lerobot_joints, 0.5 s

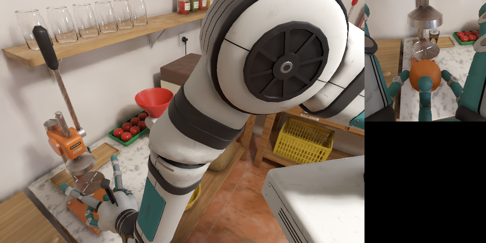R joints -83 59 106 -127 60 -49, 308 602 1087, 76 55 -34, 12 -64 -76, 104, tips 0 -118 127, 112 -36 129, 25 33 150, 12 -17 93, -39 -14 150. Torso joints 938. Camera -75 423 1607, 80 -12 -59, -16 -99 -1
{"j1.pos": -83.0, "j2.pos": 58.6, "j3.pos": 106.3, "j4.pos": -127.3, "j5.pos": 60.2, "j6.pos": -48.8, "grip.pos": 66, "thumb_x.pos": 0.0, "thumb_y.pos": -118.5, "thumb_z.pos": 127.4, "index_x.pos": 111.6, "index_y.pos": -36.2, "index_z.pos": 129.3, "middle_x.pos": 25.4, "middle_y.pos": 33.0, "middle_z.pos": 149.9, "ring_x.pos": 12.0, "ring_y.pos": -16.7, "ring_z.pos": 93.3, "little_x.pos": -38.8, "little_y.pos": -13.6, "little_z.pos": 150.0, "t1.pos": 937.6}

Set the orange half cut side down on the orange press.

{"j1.pos": -80.9, "j2.pos": 59.9, "j3.pos": 103.1, "j4.pos": -128.7, "j5.pos": 58.5, "j6.pos": -50.1, "grip.pos": 57, "thumb_x.pos": 0.0, "thumb_y.pos": -118.6, "thumb_z.pos": 127.3, "index_x.pos": 111.9, "index_y.pos": -36.8, "index_z.pos": 128.9, "middle_x.pos": 18.3, "middle_y.pos": 25.4, "middle_z.pos": 147.9, "ring_x.pos": 11.9, "ring_y.pos": -16.6, "ring_z.pos": 93.3, "little_x.pos": -28.7, "little_y.pos": -8.7, "little_z.pos": 147.5, "t1.pos": 937.6}
